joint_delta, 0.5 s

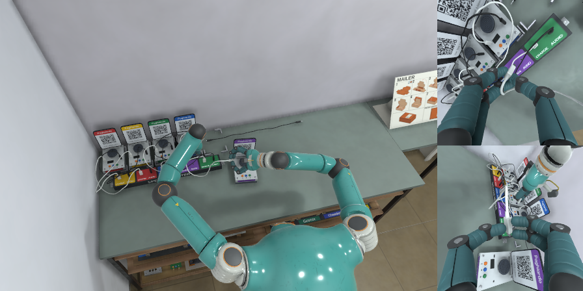R joints 85 37 -46 116 -133 63 -97, 514 113 265, 52 71 -48, 77 -15 62, 7, tips 0 -15 130, 12 10 131, -12 10 131. L joints 106 61 -76 77 -99 82 -99, 660 272 186, 32 14 -94, -71 -62 -33, 0, tips 0 6 145, 12 -11 148, -12 1 144. Torso joints 435. Base. Camera -212 320 1388, 58 -12 -80, -22 -98 -1

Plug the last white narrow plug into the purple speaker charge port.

R544463453462533508440493t500507494i500497498m500498500 L447440454373478487371500t500487493i500516493m500505497 B500500500
